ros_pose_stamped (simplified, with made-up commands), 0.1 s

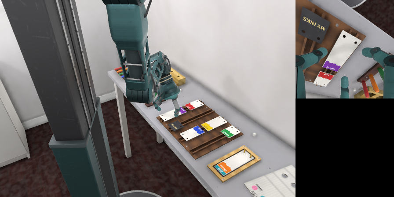R 203 296 49, 7 17 -98, -51 86 11, 84, tips 0 -50 153, 43 25 152, -44 25 153. Base. Camera 151 -603 752, -5 81 -58, 100 2 -5
pose: {position: {x: 0.2028, y: 0.2957, z: 0.0490}, orientation: {x: -0.259, y: 0.962, z: 0.072, w: 0.054}}
gripper: {position: 0.0836}
thumb: {thumb_x: 0.0000, thumb_y: -0.0501, thumb_z: 0.1529}
index: {index_x: 0.0430, index_y: 0.0248, index_z: 0.1524}
middle: {middle_x: -0.0438, middle_y: 0.0253, middle_z: 0.1526}
base: {forward: 0.0000, left: 0.0000, turn_left: 0.000}

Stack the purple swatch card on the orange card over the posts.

pose: {position: {x: 0.2032, y: 0.2982, z: 0.0357}, orientation: {x: -0.260, y: 0.965, z: 0.024, w: 0.016}}
gripper: {position: 0.0841}
thumb: {thumb_x: 0.0000, thumb_y: -0.0503, thumb_z: 0.1529}
index: {index_x: 0.0434, index_y: 0.0247, index_z: 0.1524}
middle: {middle_x: -0.0441, middle_y: 0.0256, middle_z: 0.1526}
